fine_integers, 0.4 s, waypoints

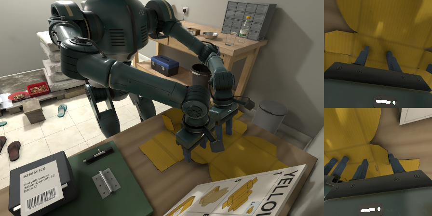R 600 -74 865, 0 21 -98, 0 -98 -21, 60. L 602 91 837, 31 0 -95, 1 -100 0, 50. Base. Camera 797 -393 1286, -61 53 -59, 64 77 3
59962,-7373,86510,-29345,23,-56,5954,60247,9141,83709,-31012,-107,-4869,4997,0,0,0

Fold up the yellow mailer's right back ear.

60062,-3397,88509,-26441,7,16,3075,60243,9120,82628,-31033,-114,-4734,4998,1,7,3
